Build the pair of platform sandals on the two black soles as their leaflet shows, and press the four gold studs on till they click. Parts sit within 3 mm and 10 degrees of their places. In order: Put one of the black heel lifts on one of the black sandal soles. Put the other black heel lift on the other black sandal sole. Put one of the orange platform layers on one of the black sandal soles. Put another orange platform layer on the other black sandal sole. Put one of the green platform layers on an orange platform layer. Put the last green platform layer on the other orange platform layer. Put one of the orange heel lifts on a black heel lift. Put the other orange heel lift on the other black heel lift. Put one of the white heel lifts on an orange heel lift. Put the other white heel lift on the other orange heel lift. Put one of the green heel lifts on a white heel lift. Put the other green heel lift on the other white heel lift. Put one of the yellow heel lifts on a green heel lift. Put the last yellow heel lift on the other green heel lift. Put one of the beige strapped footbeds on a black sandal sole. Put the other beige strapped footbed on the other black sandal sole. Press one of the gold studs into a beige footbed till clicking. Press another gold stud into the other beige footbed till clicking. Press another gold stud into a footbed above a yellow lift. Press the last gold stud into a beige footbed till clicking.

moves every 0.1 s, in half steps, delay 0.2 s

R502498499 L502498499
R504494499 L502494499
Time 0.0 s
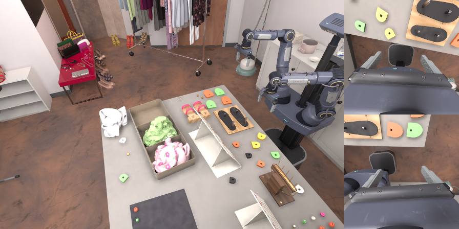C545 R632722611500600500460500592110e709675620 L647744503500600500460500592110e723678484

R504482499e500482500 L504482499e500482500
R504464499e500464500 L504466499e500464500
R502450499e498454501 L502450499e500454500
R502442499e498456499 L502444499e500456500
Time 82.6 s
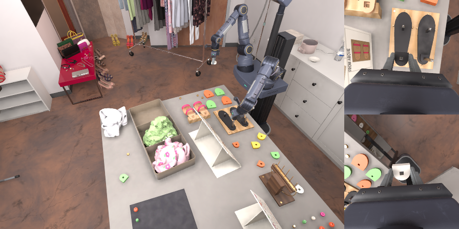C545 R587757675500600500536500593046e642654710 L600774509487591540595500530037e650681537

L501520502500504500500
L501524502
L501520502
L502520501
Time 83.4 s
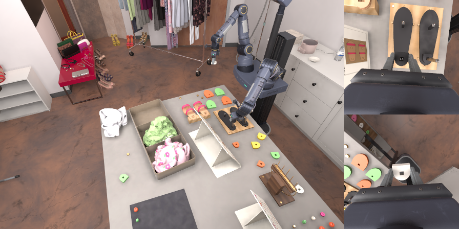C545 R587757675500600500536500593046e642654710 L599781509488591540596500528037e649684536

L501552502
L501550504
L501542504
L501530502
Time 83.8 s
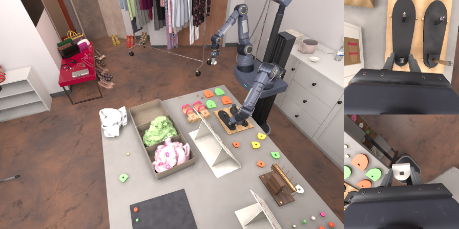C545 R587757675500600500536500593046e642654710 L599793509488591541596500528037e646690533

L501520502
L501508502
hold
hold
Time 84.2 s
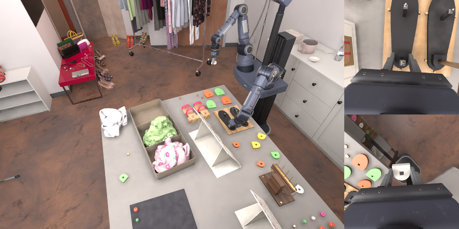C545 R587757675500600500536500593046e642654710 L599799509488591541596500528037e645694531

L501500502500500500515
hold
hold
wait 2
L502498501
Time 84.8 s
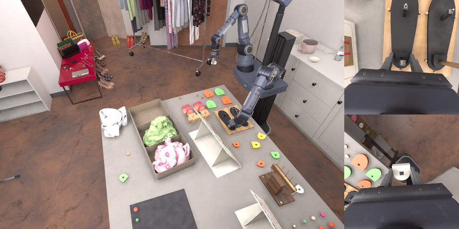C545 R587757675500600500536500593046e642654710 L599799509488590541596500528051e645695531

L502488501
L502470499
L502438499e507468519
L502406499e516450527
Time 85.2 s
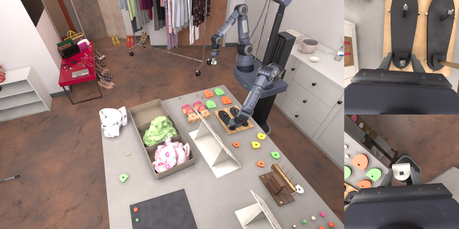C545 R587757675500600500536500593046e642654710 L599798510488591541596500528052e645694531

L503396520496502501500e523434537
L506408550491504498500
L507438585488504495540
L507468608484506494540
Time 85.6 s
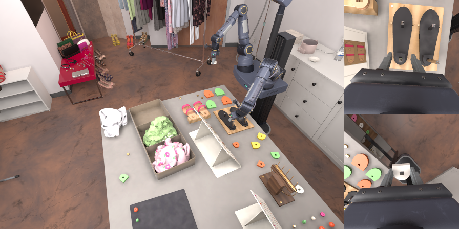C545 R587757675500600500536500593046e642654710 L600782510488591540596501528052e649684536

L510492618482506495540
L511500623482506495540
L511500622482506495540
L509500622482508497540e509464568
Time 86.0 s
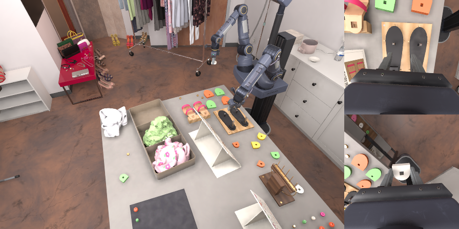C545 R587757675500600500536500593046e642654710 L601774534493596528597500524052e654669550

L509500622482508497540e503468572
L510504618482506495540
L511520613482506497539
L509546607484506496500
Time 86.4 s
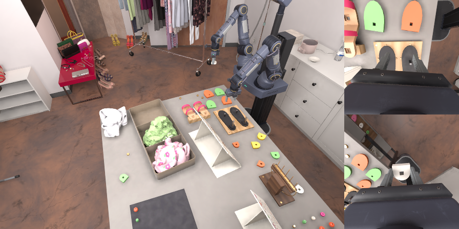C545 R587757675500600500536500593046e642654710 L603774560497599515598500519070e657660565

L507562593487506497500
L506562575489504499500
L508552558491502498500
L506534538494502500500
